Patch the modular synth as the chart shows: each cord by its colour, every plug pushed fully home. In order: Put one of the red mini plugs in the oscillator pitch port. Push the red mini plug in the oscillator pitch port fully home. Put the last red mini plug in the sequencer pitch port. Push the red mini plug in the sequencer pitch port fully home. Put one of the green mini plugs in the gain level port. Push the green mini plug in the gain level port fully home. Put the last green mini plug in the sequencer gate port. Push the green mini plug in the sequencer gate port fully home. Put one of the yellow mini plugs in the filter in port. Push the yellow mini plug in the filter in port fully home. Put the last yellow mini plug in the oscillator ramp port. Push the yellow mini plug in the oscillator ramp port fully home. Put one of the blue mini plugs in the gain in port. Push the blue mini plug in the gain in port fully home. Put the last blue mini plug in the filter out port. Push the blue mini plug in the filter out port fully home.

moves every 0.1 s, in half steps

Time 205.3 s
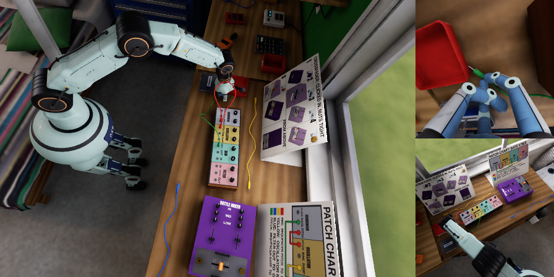C565 R535716412514599508416516449013t500527600i505503644m490503647e453612387

R500490500
R498484499
R496480495
R493476493
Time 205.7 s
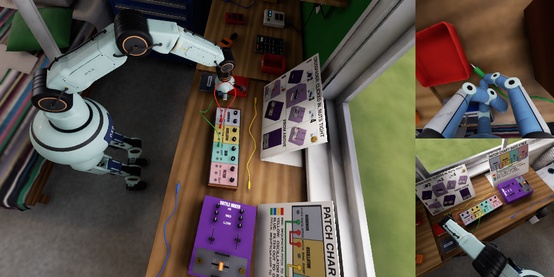C565 R535713412514599508416516449013t500527600i504504644m490503647e452610387

R487474487
R482472483
R482470481
R487482487
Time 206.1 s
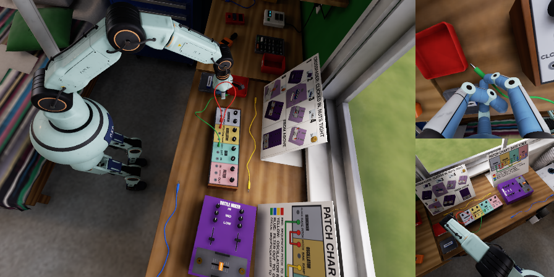C565 R532706409514599509416516449013t500527600i504504644m490503647e448604385

hold
hold
hold
hold
hold
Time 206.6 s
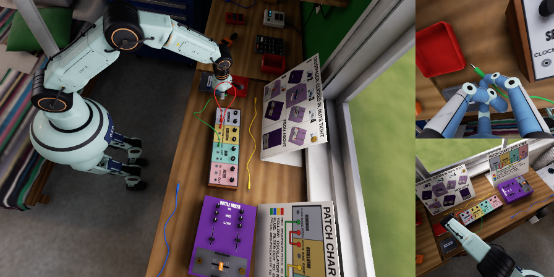C565 R531706408514599508416516449013t500527600i504504644m490503647e447603385

R487490491498470484500
R473482482494442470500
R465478477488434463500
R464482479484434463500t500500499i501499500
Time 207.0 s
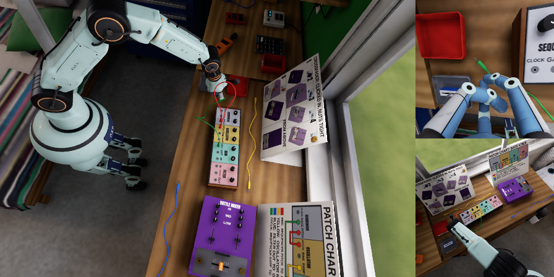C565 R527703405529595511442526423012t500527600i503503643m491503647e439593382

R468484479481436464500t500501500i501499501
R469482477476438460500t500500501
R470482476469442460500
R471482479468446462500t500499499
